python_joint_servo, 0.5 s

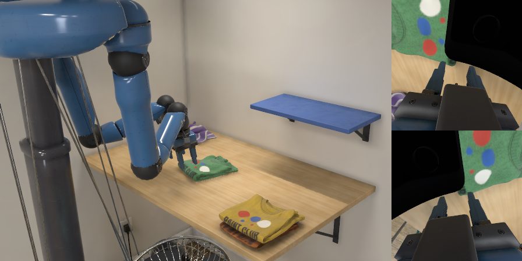R joints -31 3 109 -7 -106 -45, 426 -39 81, 15 -5 -99, 95 -29 15, 45. L joints -20 4 107 0 -103 -87, 461 78 80, 14 -5 -99, -95 29 -15, 46. Torso joints 673. Base. Camera -615 -1298 815, 61 71 -34, 75 -66 -4
right.servo_j([-0.538, 0.056, 1.899, -0.122, -1.851, -0.778])
right.gripper.move(0.045)
left.servo_j([-0.349, 0.072, 1.875, -0.005, -1.797, -1.518])
left.gripper.move(0.046)
torso.move(0.673)
base.move(0.000, 0.000, 0.000)

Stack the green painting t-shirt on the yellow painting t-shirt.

right.servo_j([-0.543, 0.050, 1.902, -0.123, -1.849, -0.773])
left.servo_j([-0.350, 0.065, 1.883, -0.005, -1.798, -1.517])
